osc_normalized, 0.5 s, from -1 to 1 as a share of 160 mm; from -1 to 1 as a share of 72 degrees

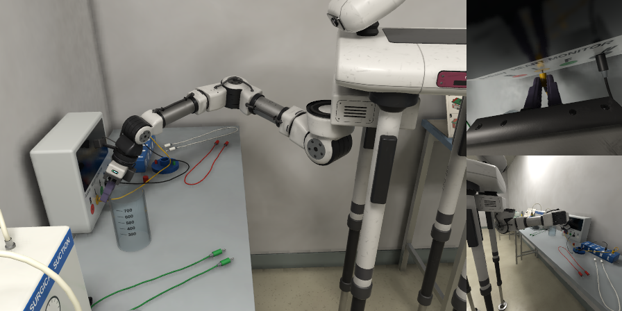R 855 185 65, 44 27 -86, 24 -96 -18, 11. Base. Camera 254 1060 688, 21 -87 -45, -97 -23 -2

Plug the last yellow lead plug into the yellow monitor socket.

[0.076, 0.017, 0.002, 0.000, 0.000, 0.000, 0.99, 0.000, 0.000, 0.000]
